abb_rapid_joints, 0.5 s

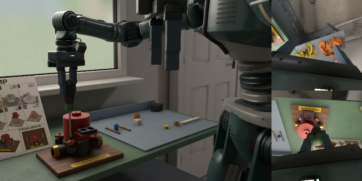R joints 73 20 -70 71 70 -97 87, 558 -116 251, 1 0 -100, 65 76 1, 31. L joints 102 72 -90 127 100 -97 56, 345 282 365, 0 0 -100, 0 100 0, 110. Torso joints 493. Base. Camera 451 739 393, -12 -98 -17, -99 13 0
T_ROB_R: MoveAbsJ [73.2,20.4,-70.3,70.6,70.4,-96.8,86.6], vmax, fine, tool0;
T_ROB_R: g_MoveTo 30.9;
T_ROB_L: MoveAbsJ [102.3,72.0,-90.0,127.3,100.2,-96.9,55.9], vmax, fine, tool0;
T_ROB_L: g_MoveTo 110.0;
Set_torso [493.3];
Set_base [0.0,0.0,0.0];

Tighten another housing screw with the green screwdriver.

T_ROB_R: MoveAbsJ [69.8,19.4,-64.1,72.0,65.4,-100.9,153.2], vmax, fine, tool0;
T_ROB_R: g_MoveTo 21.9;
T_ROB_L: MoveAbsJ [102.4,72.0,-90.0,127.3,100.2,-97.0,56.0], vmax, fine, tool0;
Set_base [-0.3,0.1,0.0];
